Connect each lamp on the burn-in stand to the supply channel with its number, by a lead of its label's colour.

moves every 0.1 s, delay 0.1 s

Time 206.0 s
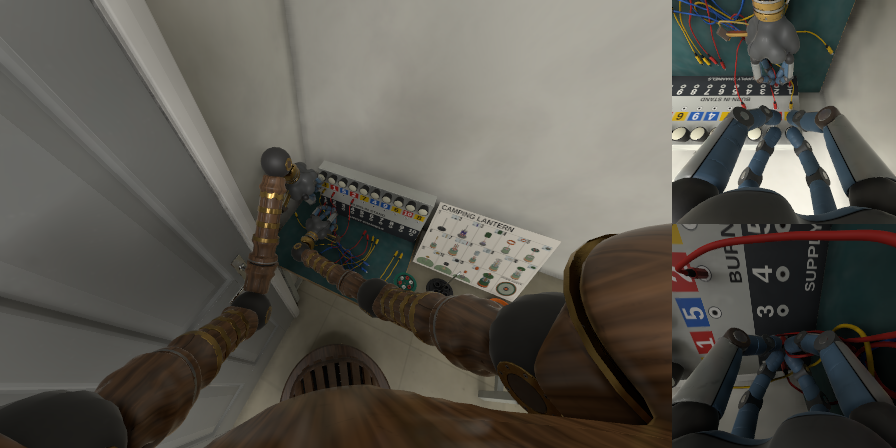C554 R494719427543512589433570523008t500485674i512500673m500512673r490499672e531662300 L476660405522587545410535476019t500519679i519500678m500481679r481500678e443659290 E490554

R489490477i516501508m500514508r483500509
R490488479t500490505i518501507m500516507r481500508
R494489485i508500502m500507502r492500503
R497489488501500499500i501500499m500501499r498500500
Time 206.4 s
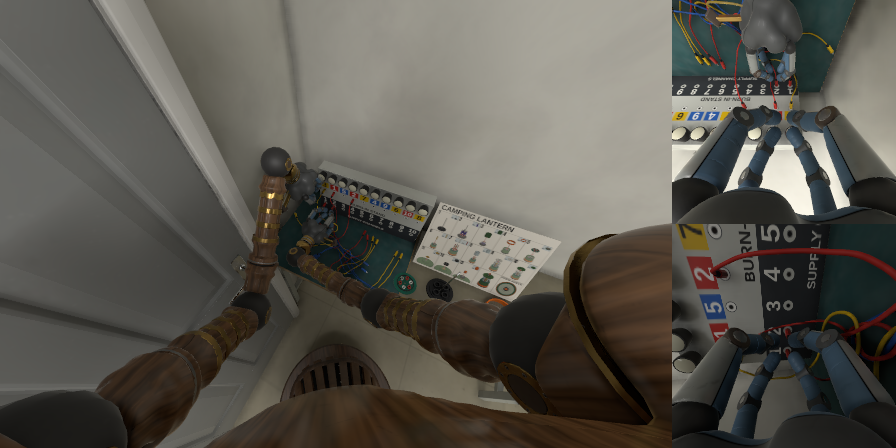C554 R491715419543512589433570523027t500477679i524500680m500524680r477500679e534665293 L476660405522587545410535476019t500519679i519500678m500481679r481500678e443659290 E490554

R496484484502500499500t500498500r500500499
R495476478503500499500t500498500i500500499m500500499r499500499 L501500500
R493469470504500499500t500498500m500501500r498500500 L501502500500498500500
R492465465505500498500t500498500i502500500m500502500r498500500 L501504500500495500500
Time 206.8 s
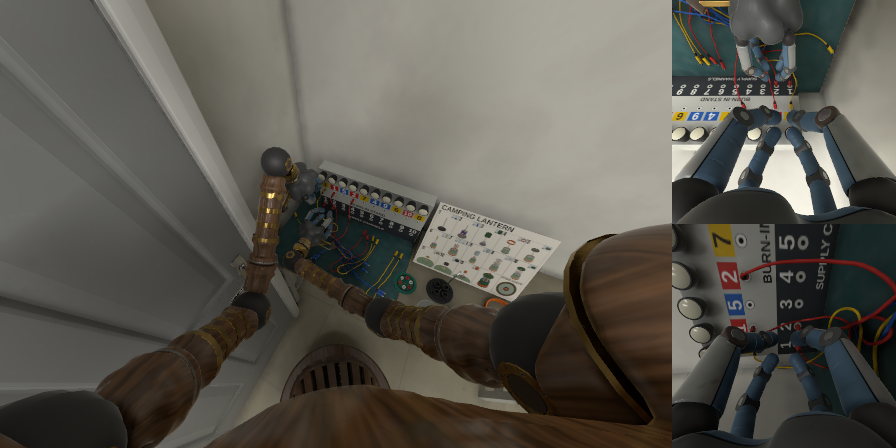C554 R489708412543510590433571524031t500474679i526500679m500526679r475500679e537668287 L476660405522587545410535476019t500519679i519500678m500481679r481500678e443659290 E490554

R493464463505501498500 L502508502500492500500
R496466464505501498500r499500500 L503512505500489500500
R504471466504500498500 L504515507500486500500
R514476467503500498500 L504517507500484500500
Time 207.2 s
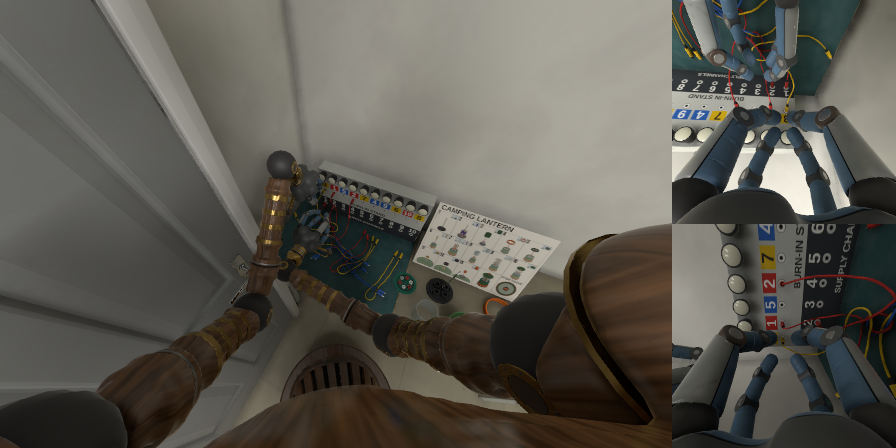C554 R486693397543504590435571528035t500473679i528500679m500527679r473500679e541672277 L476664407517587547413535465019t500519679i519500678m500481679r481500678e445660289 E490554

R525482468503501499500 L504519507499483500500
R533487468 L504519508499482500500
R539491469 L504518508500482501500
R541493470 L503518508500483501500
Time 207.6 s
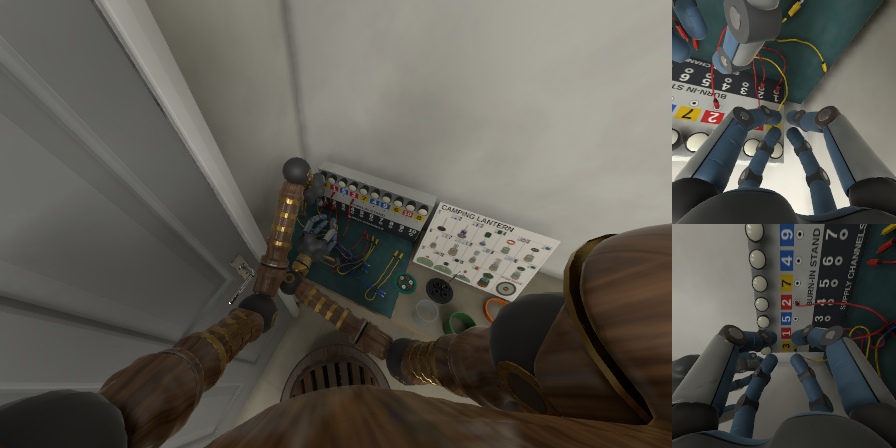C554 R495684383543502590435570529035t500473679i528500679m500527679r473500679e551675260 L477673411504588548425535443019t500519679i519500678m500481679r481500678e448660289 E490554

R537494473 L502519508500484500500
R531495478 L499520509500484500500
R522496484 L494523510500487500500
R514498489 L488525511500490500500
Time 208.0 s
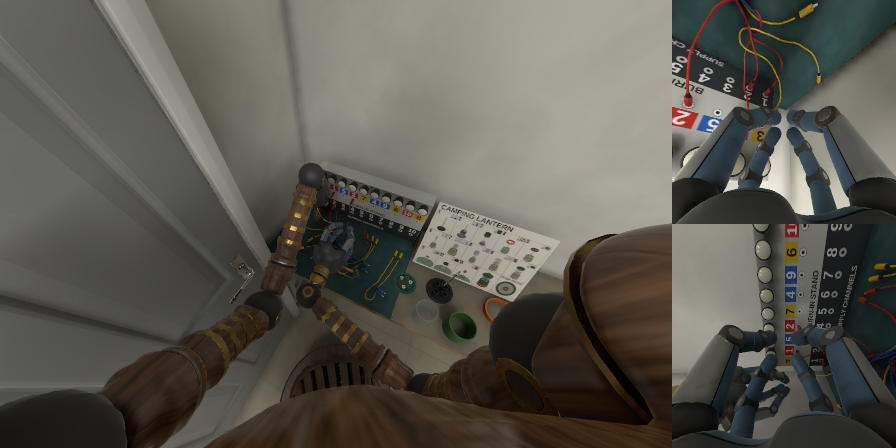C554 R511682372543502590435570529035t500473679i528500679m500527679r473500679e560674241 L477682416491588547442534426019t500519679i519500678m500481679r481500678e451658291 E490554

R507499495 L480528512500493500500
L474529513500495500500
L471531513500497500500
R499499498 L470531513501498500500
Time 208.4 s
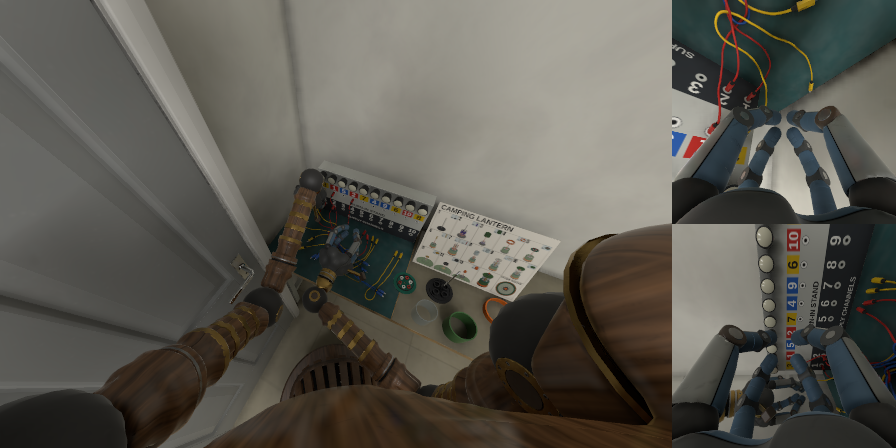C554 R515681369543501590436570530035t500473679i528500679m500527679r473500679e562674236 L469694421486588545451533419019t500519679i519500678m500481679r481500678e451657293 E490554

L469531513501498500500
L471530512500498500500
L474526511500498500500
L478521509
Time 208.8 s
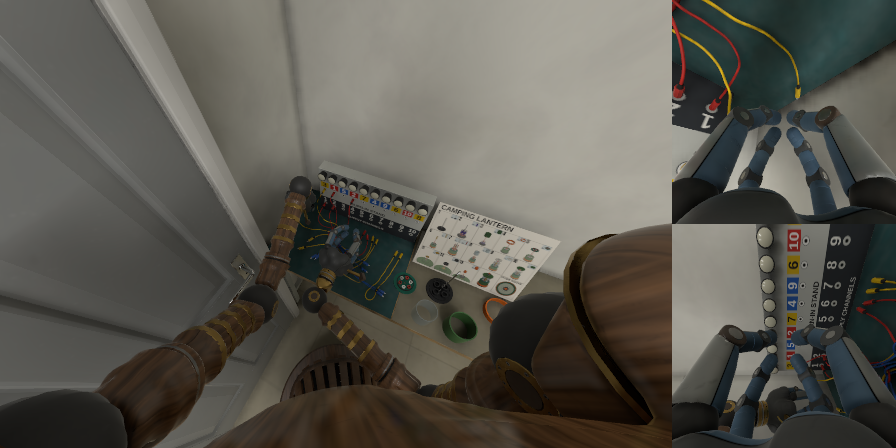C554 R515681369543501590436570530035t500473679i528500679m500527679r473500679e562674236 L456709427484588544454533417019t500519679i519500678m500481679r481500678e447656294 E490554

L484515506501499500500
L490509504
L495504501
hold
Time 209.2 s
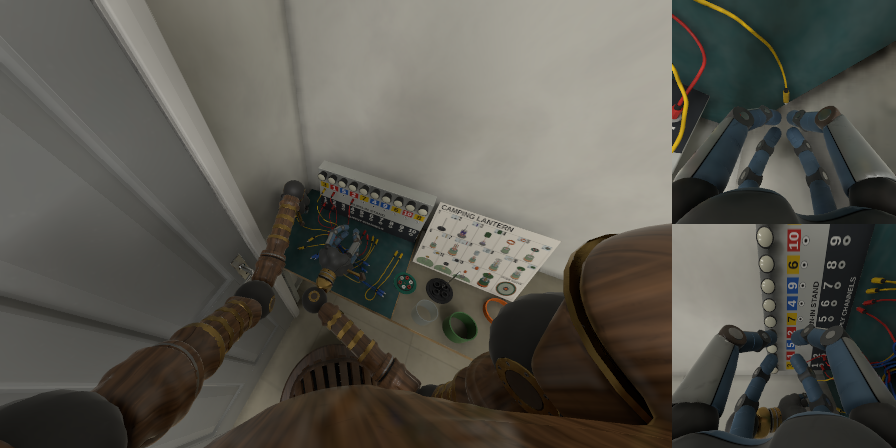C554 R515681369543501590436571530035t500473679i528500679m500527679r473500679e562674236 L449717431483588544456533416019t500519679i519500678m500481679r481500678e445655296 E490554

Lr499500501
hold
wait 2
L500502499503500501500
L500505499507500502500r499501501
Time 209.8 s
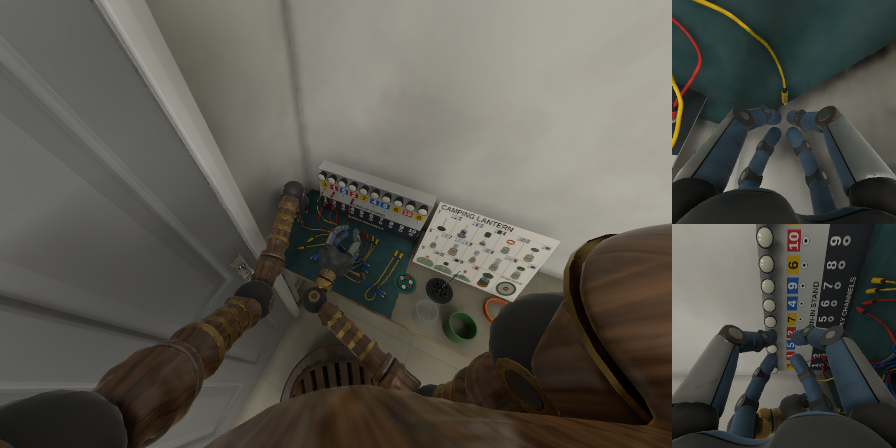C554 R515681369543501590436570530035t500473679i528500679m500527679r473500679e562674236 L449717431483588544456533417019t500519679i519500678m500481679r481500679e445655296 E490554

L499508498512500503500
L499510498515500505500r500501500
L500513497516500506500r501500499
L501513498515500505500
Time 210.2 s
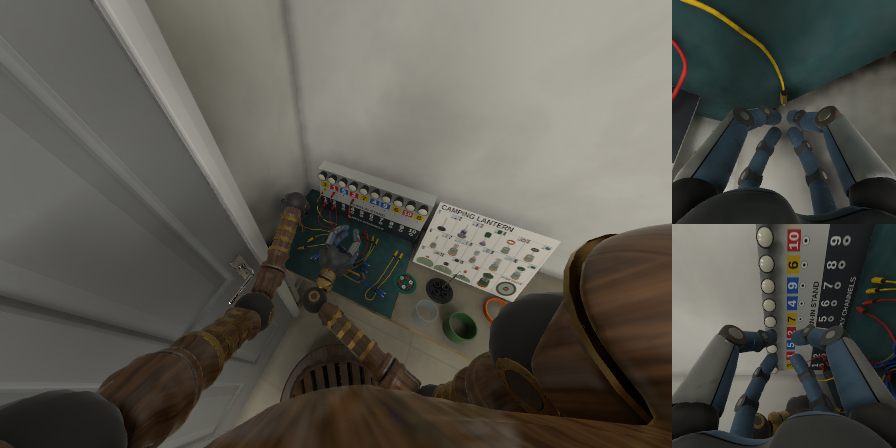C554 R515681369543501590436570530035t500473679i528500679m500527679r473500679e562674236 L448720431478579557454543422019t500519679i519500678m500481679r480500680e445660288 E490554

L500514499511500504500
L500514501506500502500
L500512500
L499506500
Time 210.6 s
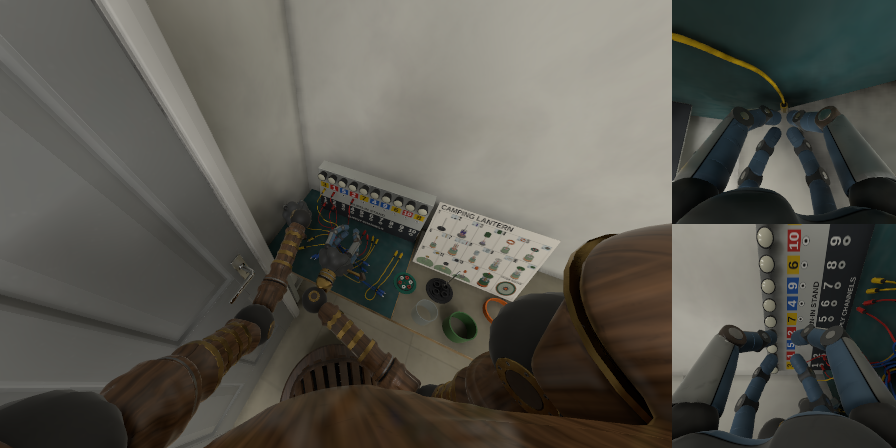C554 R515681369543501590436570530035t500473679i528500679m500527679r473500679e562674236 L448726432474568569451552430019t500519679i519500678m500481679r481500679e446663282 E490554

L500502499501500500500
hold
hold
Lt500497500i498500500m500503500r502500500
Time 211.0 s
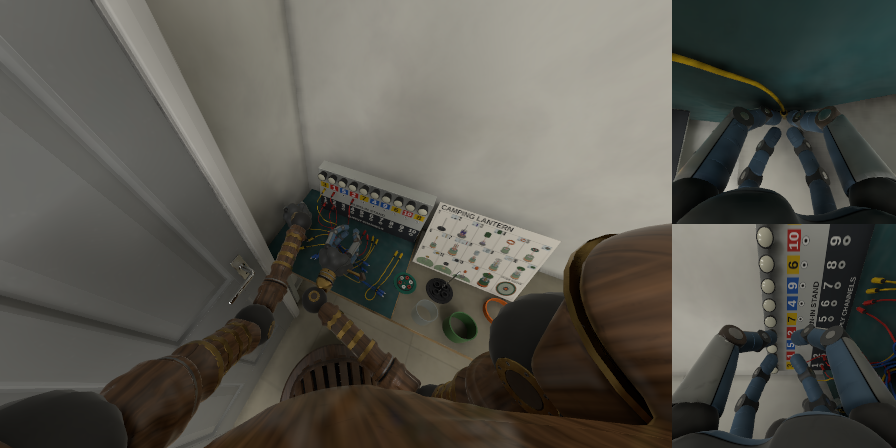C554 R515681369543501590436570530035t500473679i528500679m500527679r473500679e562674236 L448728432474567569451553431019t500519679i519500678m500481679r481500679e446663282 E490554

Lt500495500i496500500m500506500r505500500
Lt500495500
Lt500494500i495500500m500506500r505500500
Lt500494500i494501500m500506500r505500500
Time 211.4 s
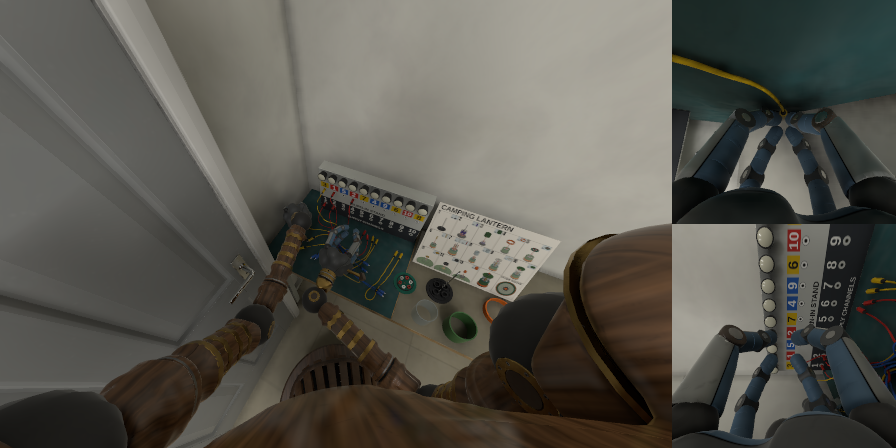C554 R515681369543501590436570530035t500473679i528500679m500527679r473500679e562674236 L448728432474567569451553431011t500515679i517499679m500485679r485500679e446663282 E490554

Lt500494499i494501499m500506499r505500500
Lt500493499i493501499m500506499r506500499
Lt500495498i497501498m500504498
Lt500486491i480502488m500520487r519500488
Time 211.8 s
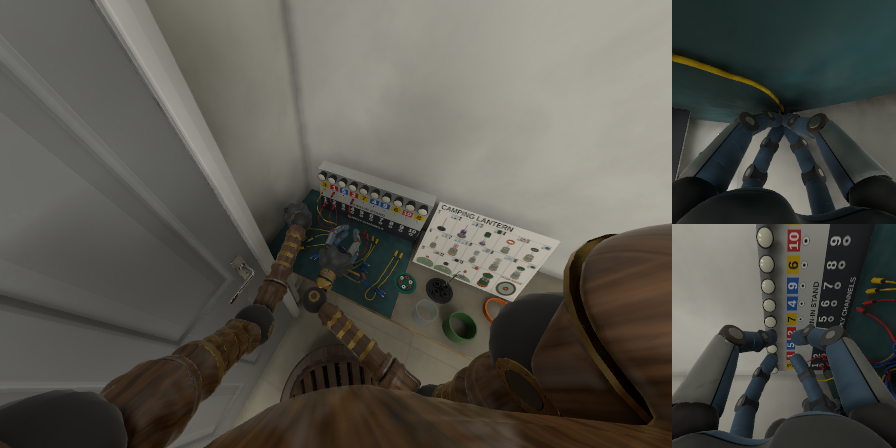C554 R515681369543501590436570530035t500473679i528500679m500527679r473500679e562674236 L448728432474567569451553431003t500511681i514498681m500489681r488500680e446663282 E490554

Lt500475482i464502473m500536472r535500473
Lt500467474i454502460m500545460r544500460
Lt500470477i457503464m500541465r541500465
Lt500475483i464504473m500534474r534500474
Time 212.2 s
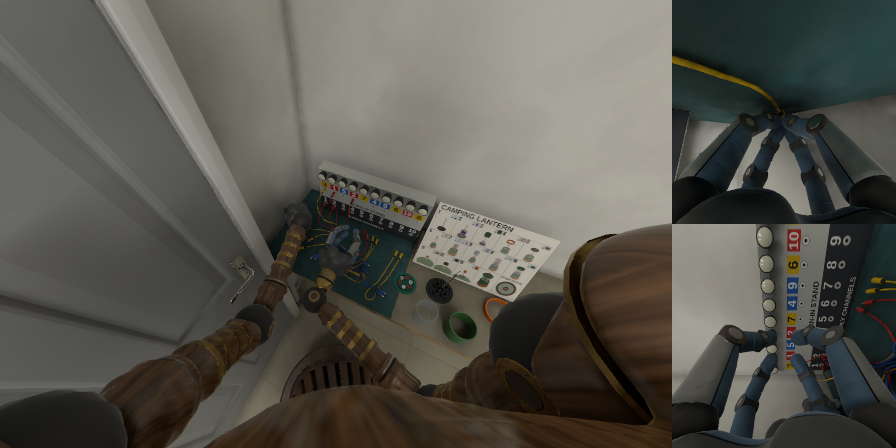C554 R515681369543501590436571530035t500473679i528500679m500527679r473500679e562674236 L448728432474567569451553430000t500509679i513496680m500492678r490500679e446663282 E490554

Lt500481487i471505480m500526481r526499481
Lt500485490i476505485m500521486r522499486
hold
L503498498t500484490r522499485
